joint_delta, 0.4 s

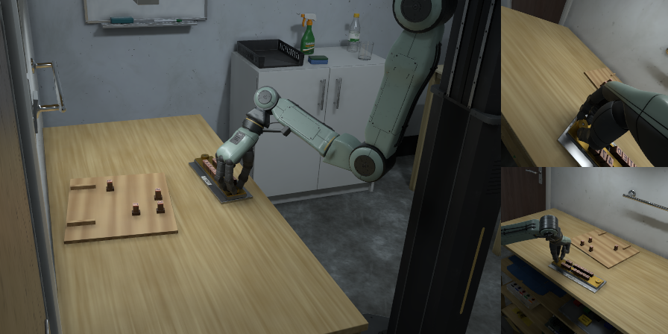R joints 50 4 107 35 -97 -64, 438 -237 40, -1 0 -100, 92 40 0, 13, tips 15 40 147, 31 71 149, 7 73 150, -14 52 68. Torso joints 653. Base. Camera 796 1110 774, -26 -86 -43, -96 26 4

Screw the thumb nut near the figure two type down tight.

R497485518484528543487t509521493i497491497m500487494r500500500 B500500500
